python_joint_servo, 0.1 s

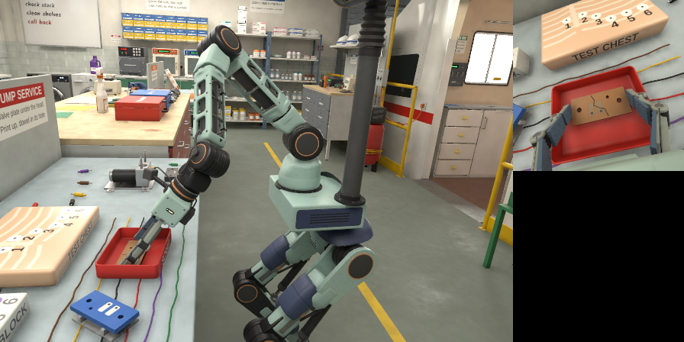R joints 4 43 56 121 -98 59 -56, 505 247 20, 61 -9 -79, -15 -99 0, 111. Torso joints 225. Base. Camera 397 1007 455, -21 -93 -31, -98 21 5
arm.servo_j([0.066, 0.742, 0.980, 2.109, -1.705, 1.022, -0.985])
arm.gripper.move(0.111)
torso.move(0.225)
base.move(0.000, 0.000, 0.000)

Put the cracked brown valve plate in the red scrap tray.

arm.servo_j([0.065, 0.743, 0.978, 2.110, -1.707, 1.022, -0.982])
arm.gripper.move(0.126)
